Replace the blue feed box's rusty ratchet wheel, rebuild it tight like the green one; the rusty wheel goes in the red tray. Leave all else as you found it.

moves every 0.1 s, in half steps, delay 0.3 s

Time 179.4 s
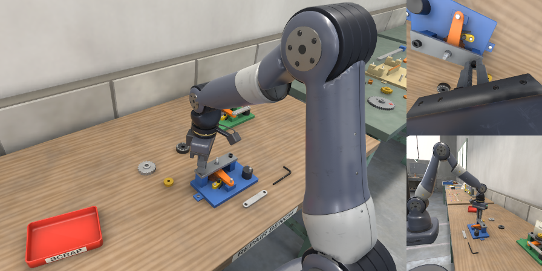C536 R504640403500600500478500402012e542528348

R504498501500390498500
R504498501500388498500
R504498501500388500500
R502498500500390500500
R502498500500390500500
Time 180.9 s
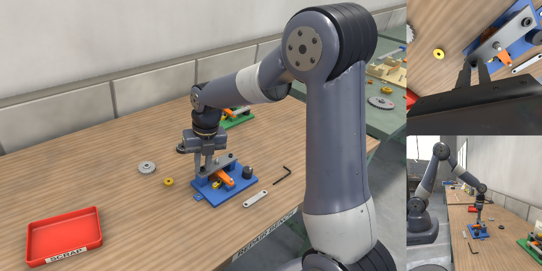C536 R505640403500600499599500516021e543528348

R502500500500604500500
R502500500500604500500
R500498498500604500500
R500498498500604500500
R502498500500604500500
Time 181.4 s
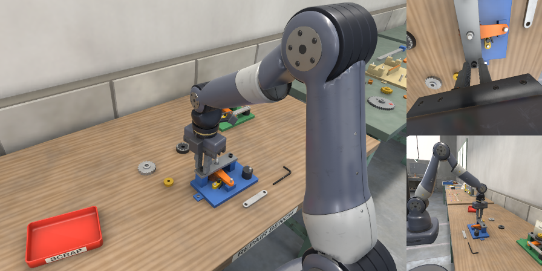C536 R505640403500600500569500428019e542528348

R502500500500604500500
R502500500500604500500
R500500498500604500500
R500498498500604500500
R502498500500604500500
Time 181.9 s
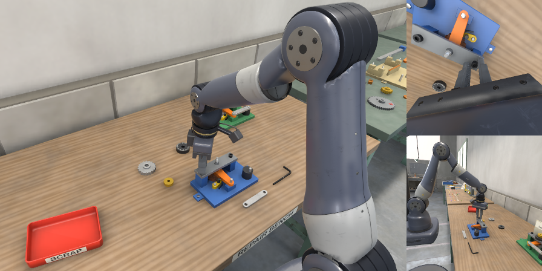C536 R505640403500600500478500402019e543528348

R502498500500604500500
R502500500500604500500
R500500498500602500500
R500500498500602500500
R502498498500604500500
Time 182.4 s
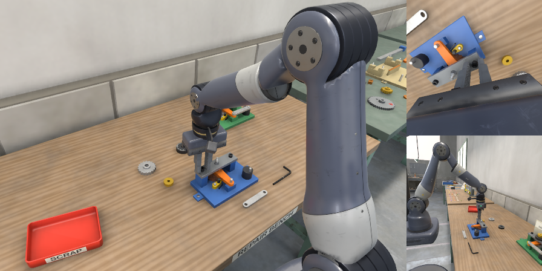C536 R505640403500600500407500464019e543528348

R502498500500604500500
R502498500500604500500
R500500500500604500500
R500500500500604500500
R502500498500604500500
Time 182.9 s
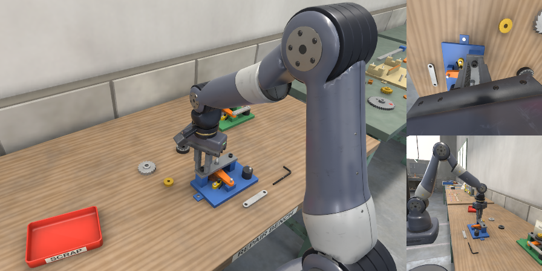C536 R505640403500600500417500556019e542528348

R502498498500604500500
R502498498500604500500
R500500500502602500500
R500500500500604500500
R500498500500590500481
